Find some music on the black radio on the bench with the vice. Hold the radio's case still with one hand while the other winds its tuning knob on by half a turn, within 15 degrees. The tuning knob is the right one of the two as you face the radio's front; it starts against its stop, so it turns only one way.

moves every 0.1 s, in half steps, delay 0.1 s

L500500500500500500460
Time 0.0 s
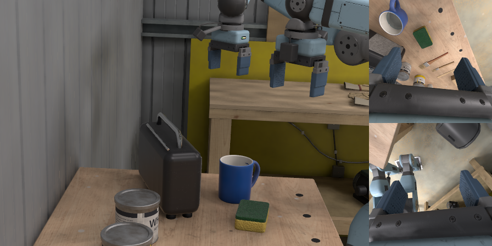C516 R533582661500600500433500574094e557524757 L561572568500600500567500426094e647539518

R496500492500496500500 L499502504502498501460
R490502481500492500500 L495506509503494503460
R479504464500484500500 L489514517507486505476
R469506446497476501500 L484518526512480507500
R463506433497470501500 L482522532516476508500
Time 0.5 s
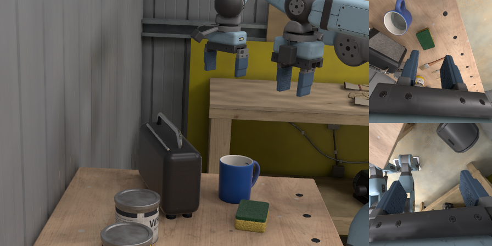C516 R528582653500600499424500565094e554518749 L559575572496600505574506433040e646542518

R459506427497466501500 L481522534515472510500
R457506426496466500500 L483520534516472508500
R457506426496466500500 L482518536519474507500
R457506426496466500500 L482520536519474507500
R458508424496466500500 L484520532519472505500
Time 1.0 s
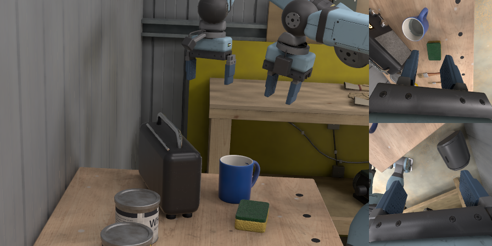C516 R517584633501600497407502537094e545511726 L554581581485597519588522457040e644549519

R457506426497468503500 L486516533520472503500
R457506426497466503500 L486516533518474503500
R457506426496466500500 L486514531518474503500
R457506426496466500500 L487514529520474503500
R457506426497466501500 L487512529521474501500
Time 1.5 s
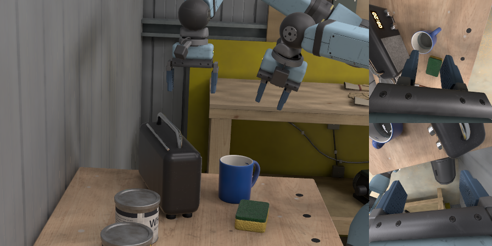C516 R506586614501600494400502509094e539512709 L550585589477592531594529483040e643554519

R457506426497466503500 L488512527522474499500
R458506429495468502500 L488512527522476499500
R461506432497470501500 L488510526519476501500
R467504445497476501500 L490508520515480499500
R478502462497482501500 L493504512511488500500
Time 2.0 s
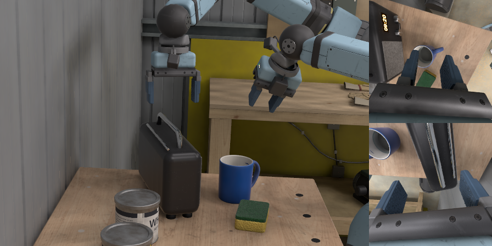C516 R495588594503600493402501478094e534518688 L547588597469585542595529512040e642560520

R488500481499490502500 L497502507506494500500
hold
R498498499
hold
hold
R500506500 L499502504503498499500
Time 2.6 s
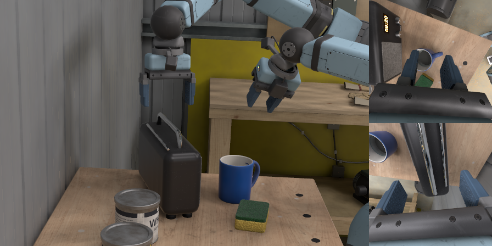C516 R493588590503600492404500472094e533520682 L546588598467584544594528517040e642562520

R501516498 L498502510507494498500
R501536496 L497502520513490499500
R502554494 L494504528520484497500
R502562494 L492506533523480496500
R500560494 L493506536526478495500
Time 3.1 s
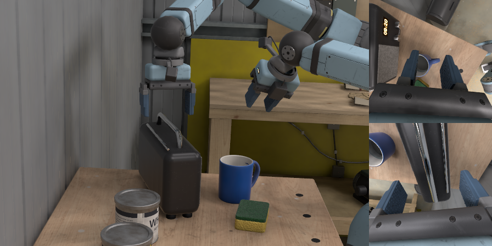C516 R493597589502600492404500472094e531524680 L545589603464579550593523530040e641566521

R502552494 L493504536526478493500
R501542496 L493502531526478493500
R501530498 L493504530526478493500
R500518500498500499460 L494504528526480493500
R500508500498500499460 L495504526527480491500
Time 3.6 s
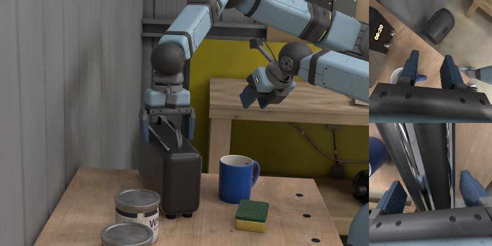C516 R493609588503600492404500472094e530529678 L543590612457567560585506553040e640573523

R500502500500500500460 L493504523527480491500
R500496500500500500490 L492504521527480491500
R498488499500500500490 L493504519527480491500
R498474499500500500490 L494502517527480491500
R500454500 L496502516528480489500
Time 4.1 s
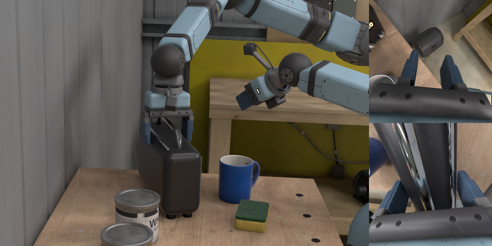C516 R493609588503600492404500472086e530529679 L541591618451555567572483567040e640580524

R504440500499502502500 L499500515525480490500
R506432500499506502500 L498500512525482490500
R507438503498510499500 L495502509528482489500e504514500
R507448505498514499500 L493502506528480489500e505512498
R509454505498518499500 L494502504526480488500
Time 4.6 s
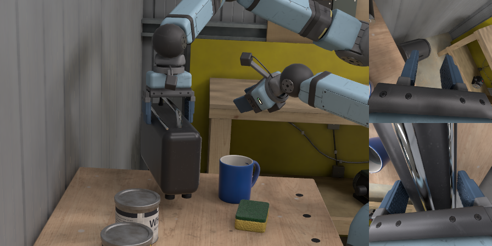C516 R494597589502600492403500477086e532523680 L539592621444544570558460571040e641584524

R513452505500520500500 L495502502528482489500
R512452507500520500500 L496500500527482491500
R512454507499520502500 L496500499527482491500
R512454509497520501500 L495502496528482489500
R512454507498520499500 L494504493528482489500
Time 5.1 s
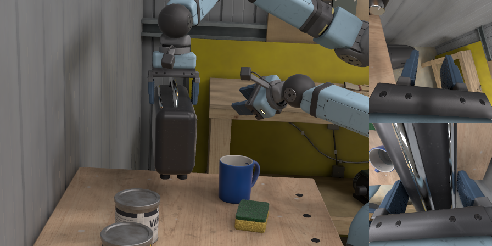C516 R497585591500600492400500498086e535515684 L537593622435531569537434565040e643591524

R511456506500520500500 L495504492527482491500
R511462506500520500500e503494516 L493502489527480491500
R512468507498520499500e497502518 L494502487527480491500
R512480509498520499500 L493504489529482492500
R512488507499520502500 L495502485529482492500
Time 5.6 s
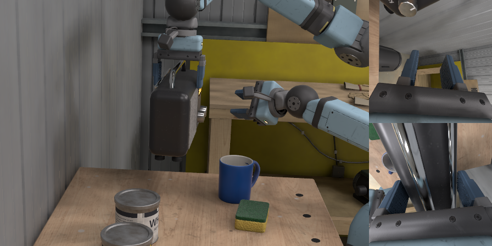C516 R499577592499600492402500519086e537512688 L535594619425520563519416550040e647607529

R513490505499518502500 L496502482529482492500
R512490507498518499500 L497502480528482493500
R510492508498518499500 L495502479529482496500
R509492505500514500500 L494504476529482496500e524564543
R507492503500510500500 L495504473530482494500
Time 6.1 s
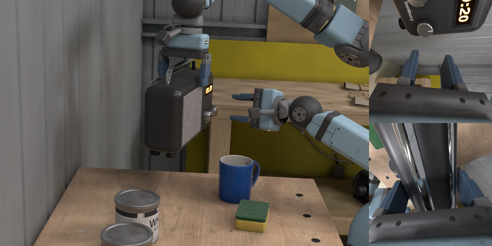C516 R502577594497600492407500536086e538510689 L533595613416509553506404526040e653626539

L498502471529482496500
R503490503497502501500 L500502472527484497500
R501490503 L500502477522486498500
R502492501500500500500 L501502485515490499500
L501500492509494499500
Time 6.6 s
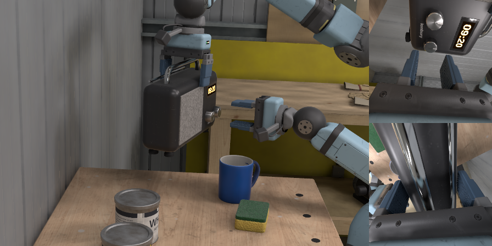C516 R502576594496600492408500540086e538509690 L532596606409501542500400502040e659639552

L501498496
L502498501
hold
hold
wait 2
R504490501 L504498501
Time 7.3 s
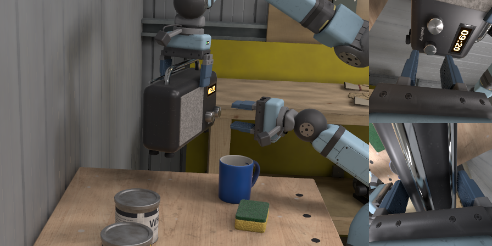C516 R502577594497600492408500540086e538509690 L532596605408500540500400500040e659639553

R504488501
hold
L502498501
hold
L499498502
L493498506
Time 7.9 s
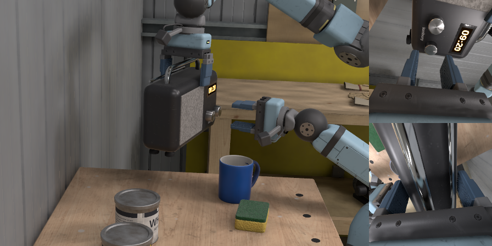C516 R502576594497600492408500540086e538509690 L532596605408500540500400500040e659639554

L486496510
L474496514e478484509
L466498517e472480511
L470498519e475482514
L476498512e481486512
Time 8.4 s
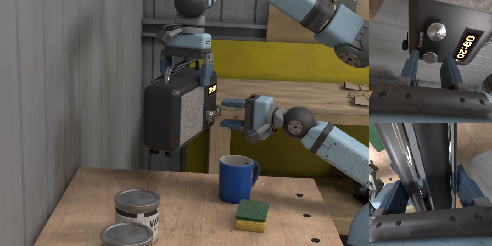C516 R502576594497600492408500540086e539509690 L525596608408500540500400500040e654636556

L484498509e488490508
L492498505e493494506
L497498501e497498503
hold
hold
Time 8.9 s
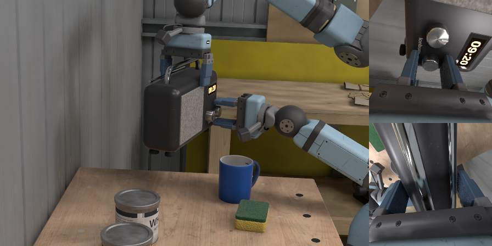C516 R502576594497600492408500540086e538509690 L522596610408500540500400500040e651634558

L502496501499500502460
hold
hold
L502498501
L502498501497500503500
L502498501479500509500
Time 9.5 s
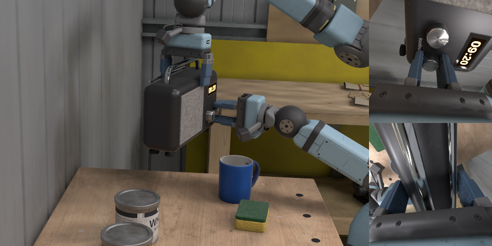C516 R502576594497600492408500540086e539509690 L522596610408500540500400500027e651634558

L502498501457500518500e495476462
L502498501431500530500e489460443
L502498501413500538500
L503498499408500540500e495478473
L502498501408500540500e499498497
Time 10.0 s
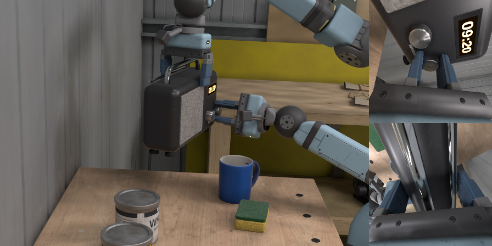C516 R502576594497600492408500540086e538509690 L522596610408500540524420555027e649626547

R504492501 L502498501408498540500e500500500
L502498501408500540500e501498498
L503498499408500540500e500500500
L502498501408500540500e498500499
L502498501406500540500e499498497
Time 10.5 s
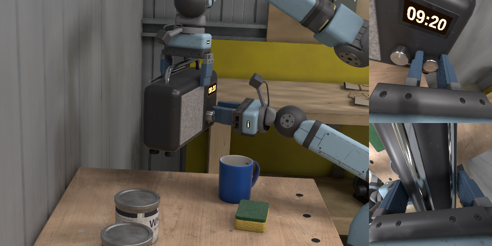C516 R503576594497600492408500540086e539509690 L522596610408500540540495591027e649625546

L502498501406500542500e499498497
L502498501407500542500e499496497
L502498501408500540500e501498498
L502498501408498540500e500498500
L502498501411500539500e500500500
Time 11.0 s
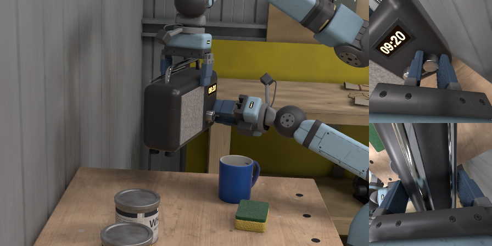C516 R503576594497600492408500540086e539509690 L522596610408500540521586547027e649624545

R502492501498502499500 L502498501428500533500e500500500
L502498501451500522500e500502500
L502496501476500512500
hold
L502496501499500502500
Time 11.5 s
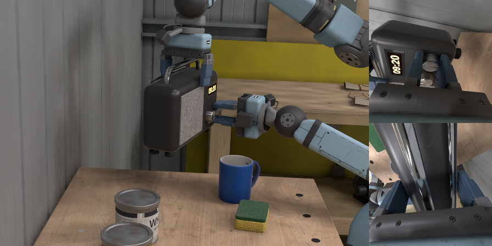C516 R503576594496600492408500540086e539509690 L522596610408500540500600500027e648624545

L502498501
L500498500502500501513
hold
hold
L502498501
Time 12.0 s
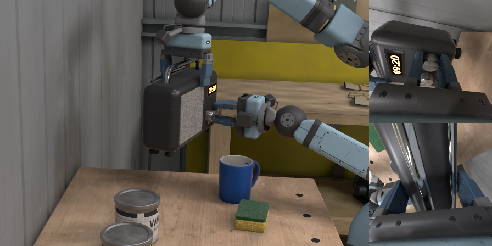C516 R503576594497600492408500540086e539509690 L522596610408500540500600501040e648624545

L504498500
L512498496
L524498492500498500540e518524503
R501490498500494500500 L540494485500500500540e532540506
R497490497499488502500 L551488478499500502533
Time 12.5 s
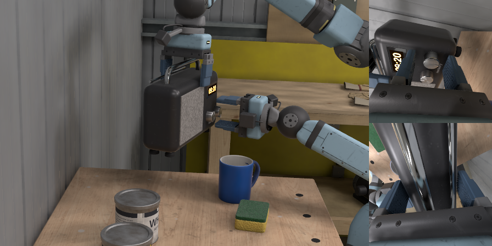C516 R503576594497600492408500540086e538510690 L525596608408500540500600501072e653629545

R491492495499480502500 L556482476
R488492491500474500500 L553478479
R488498491498470499500 L540482485
R486510491497470501500 L527488491
R486524493499470502500 L514492497
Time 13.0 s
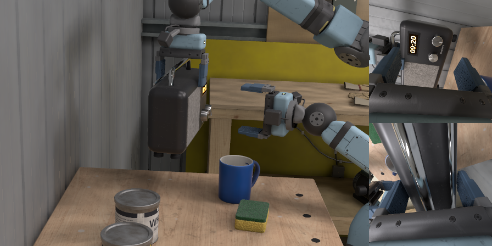C516 R499577592499600491401500516086e536514688 L538591603408500540500600500094e660634540

R486538491500468500500
R486546491500468500500
R486552491500470500500
R488552491500472500500 L502498501
R492552493500474500500
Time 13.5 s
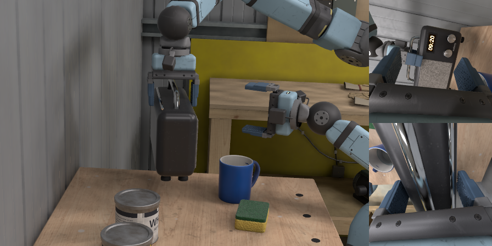C516 R495592589501600491401500485086e532523683 L539591602408499540500600501094e661634539

R493554495500482500500
R496554499500490500500
R500544500
R502530501498498499500
R504514501
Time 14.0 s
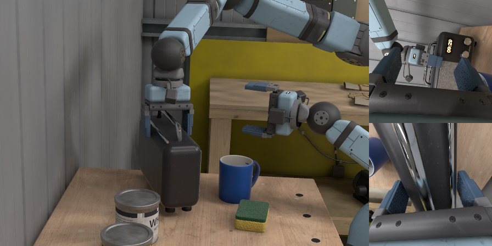C516 R493608588502600492404500473086e529531680 L539591602408500540500600501094e661634539

R504502501
hold
hold
hold
hold
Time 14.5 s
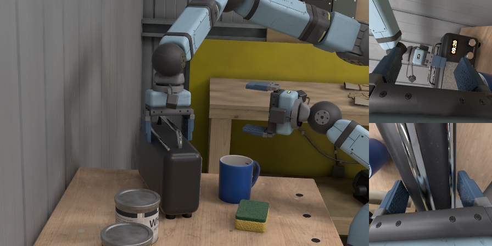C516 R493609588502600491404500472086e529531680 L539591602408499540499600500094e661634539

hold
hold
L498500499
hold
hold
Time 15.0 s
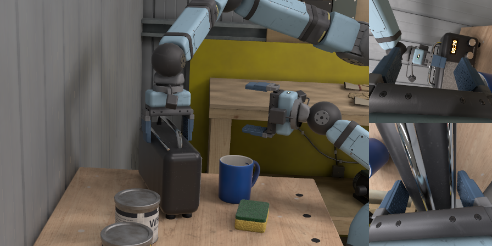C516 R493609588502600491404500472086e529531680 L539591602408499540499600500094e661633539

R501504503501502498510
R501510503503500499500
hold
hold
hold
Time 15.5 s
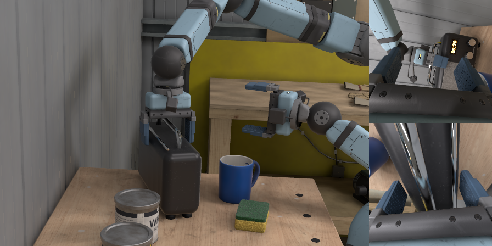C516 R494610588503600492404500472094e529532680 L539591602408499540500600500094e661633539

R500490500
R499478502
R497454509
R493430519
R491418529
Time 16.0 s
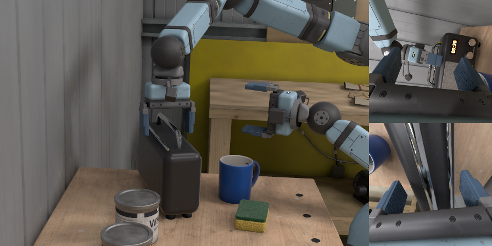C516 R493600591503600492404500472094e530527683 L539591602408499540499600501094e661633539

R491414535
R491428531
R494450521
R496474511
hold
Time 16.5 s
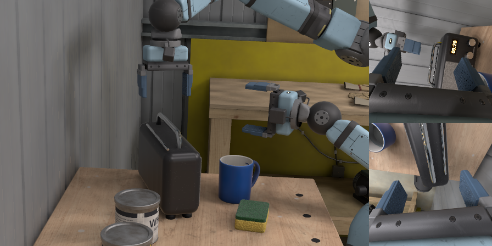C516 R491584598503600492404500472094e532521690 L539591602408499540499600500094e661633539

R499500502
R500500500
hold
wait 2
R498502499
hold
